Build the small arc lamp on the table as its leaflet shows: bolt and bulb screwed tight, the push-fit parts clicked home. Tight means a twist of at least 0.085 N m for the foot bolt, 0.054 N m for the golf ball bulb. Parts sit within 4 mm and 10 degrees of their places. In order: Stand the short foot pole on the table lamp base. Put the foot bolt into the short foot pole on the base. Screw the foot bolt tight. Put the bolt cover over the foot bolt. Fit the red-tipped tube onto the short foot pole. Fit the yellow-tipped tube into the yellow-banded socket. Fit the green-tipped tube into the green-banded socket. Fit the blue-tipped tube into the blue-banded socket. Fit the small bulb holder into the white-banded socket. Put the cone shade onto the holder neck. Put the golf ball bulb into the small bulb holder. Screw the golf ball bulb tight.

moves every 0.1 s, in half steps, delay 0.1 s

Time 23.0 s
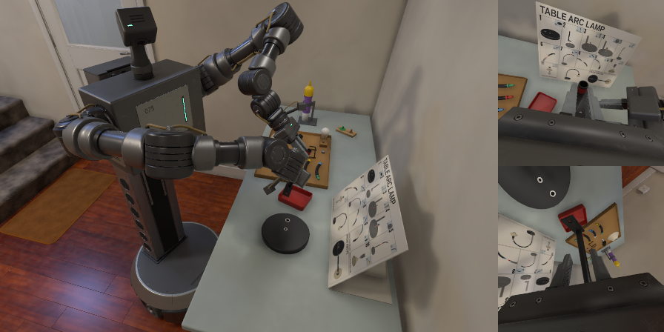C538 R537654432521572566419474553034e458588371 L547637437565569469465492407015e525551498

R502502501 L500498500500502500500
hold
L499500502
hold
hold
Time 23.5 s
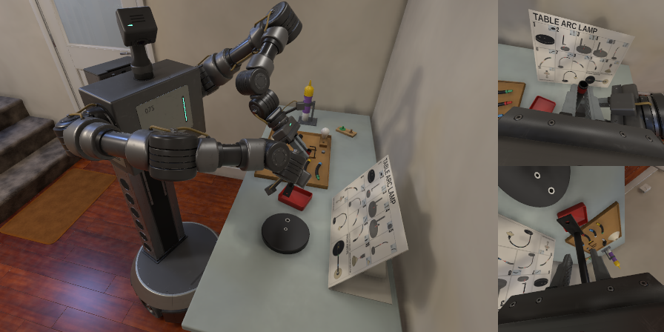C538 R537656433521572566419475553034e459590372 L546636435566568468462494408015e524551498

hold
hold
hold
R505516512497500501500
R508530523
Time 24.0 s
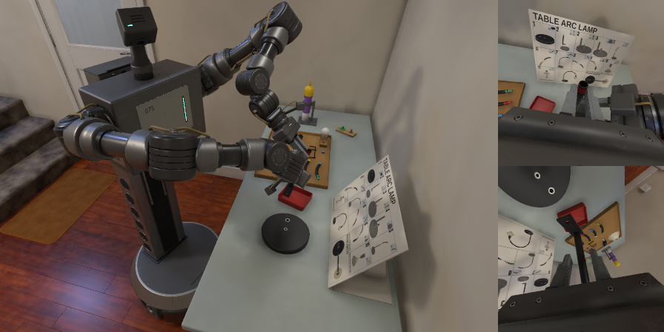C538 R537656433521572566419475554034e459590372 L546636435566568468462494408015e524551497

R509536530497500501500
R509528525498500499466
R505518516
hold
hold
